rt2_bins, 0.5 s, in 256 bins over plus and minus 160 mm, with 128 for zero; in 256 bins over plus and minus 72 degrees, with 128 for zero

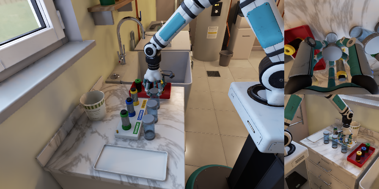R 520 -196 119, 0 0 -100, 96 29 0, 50, tips 0 -31 146, 32 -10 146, 20 29 146, -20 27 146, -30 -9 145. Base. Camera 479 557 650, 12 -80 -59, -99 -9 -8

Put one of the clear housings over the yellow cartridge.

0 128 128 155 129 127 152 197 128 128 128 128 128 128 128 128 128 128 128 128 128 128 128 128 128 128
